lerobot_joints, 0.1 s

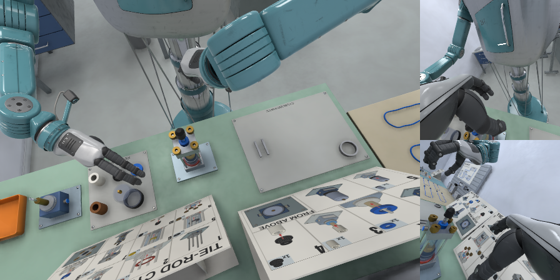R joints 42 17 -46 68 91 -46 -50, 524 -1 203, 4 47 -88, 44 78 44, 96, tips 15 -12 123, 21 106 124, 4 106 125. L joints 71 46 -78 96 116 -86 -59, 344 178 287, -28 12 -95, 37 93 1, 60, tips 15 -9 124, 24 -84 125, 6 -84 125. Torso joints 510. Base. Camera 658 256 669, -42 -15 -90, -14 99 -10
{"right_j1.pos": 42.4, "right_j2.pos": 17.4, "right_j3.pos": -46.2, "right_j4.pos": 68.0, "right_j5.pos": 90.8, "right_j6.pos": -45.7, "right_j7.pos": -49.7, "right_grip.pos": 100, "right_thumb_x.pos": 15.1, "right_thumb_y.pos": -12.0, "right_thumb_z.pos": 123.1, "right_index_x.pos": 21.2, "right_index_y.pos": 105.7, "right_index_z.pos": 124.2, "right_middle_x.pos": 4.1, "right_middle_y.pos": 106.2, "right_middle_z.pos": 125.3, "left_j1.pos": 71.2, "left_j2.pos": 45.8, "left_j3.pos": -78.2, "left_j4.pos": 95.7, "left_j5.pos": 115.9, "left_j6.pos": -86.0, "left_j7.pos": -59.1, "left_grip.pos": 62, "left_thumb_x.pos": 15.4, "left_thumb_y.pos": -9.4, "left_thumb_z.pos": 124.2, "left_index_x.pos": 24.2, "left_index_y.pos": -83.7, "left_index_z.pos": 125.3, "left_middle_x.pos": 6.2, "left_middle_y.pos": -84.1, "left_middle_z.pos": 125.0, "t1.pos": 509.8, "forward.pos": 0.0, "left.pos": 0.0, "turn_left.pos": 0.0}

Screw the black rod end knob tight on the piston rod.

{"right_j1.pos": 42.5, "right_j2.pos": 17.4, "right_j3.pos": -46.2, "right_j4.pos": 67.9, "right_j5.pos": 90.9, "right_j6.pos": -45.7, "right_j7.pos": -49.8, "right_grip.pos": 100, "right_thumb_x.pos": 15.0, "right_thumb_y.pos": -11.9, "right_thumb_z.pos": 123.1, "right_index_x.pos": 21.2, "right_index_y.pos": 105.6, "right_index_z.pos": 124.3, "right_middle_x.pos": 4.0, "right_middle_y.pos": 106.1, "right_middle_z.pos": 125.3, "left_j1.pos": 70.5, "left_j2.pos": 47.9, "left_j3.pos": -77.8, "left_j4.pos": 97.0, "left_j5.pos": 116.6, "left_j6.pos": -84.0, "left_j7.pos": -54.7, "left_grip.pos": 62, "left_thumb_x.pos": 15.7, "left_thumb_y.pos": -9.5, "left_thumb_z.pos": 124.3, "left_index_x.pos": 24.2, "left_index_y.pos": -83.8, "left_index_z.pos": 125.3, "left_middle_x.pos": 6.1, "left_middle_y.pos": -84.2, "left_middle_z.pos": 124.9, "t1.pos": 509.8, "forward.pos": -0.1, "left.pos": 0.0, "turn_left.pos": 0.0}
